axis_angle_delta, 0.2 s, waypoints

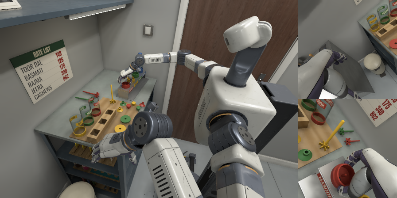R 645 -379 966, 3 -3 -100, 91 42 1, 55, tips 14 10 124, 24 81 125, 6 81 126, -10 43 56, -22 42 51. L 400 311 1142, 0 0 -100, -100 0 0, 96, tips 15 12 123, 21 -106 124, 4 -106 125, -13 -107 122, -28 -104 102. Base. Camera 265 548 1589, 15 -78 -61, -97 -25 7

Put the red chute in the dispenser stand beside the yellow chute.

right position: 0.0 0.0 0.1; rotation: 0.94 -0.32 -0.16 0.1; gripper: 7.1; thumb: 0.1 -1.0 0.0; index: 0.0 1.1 0.0; middle: 0.0 1.2 0.0; ring: 0.0 -0.2 0.4; little: 0.1 -0.2 0.2
left position: 0.0 0.0 0.0
base: 0.0 0.0 0.0
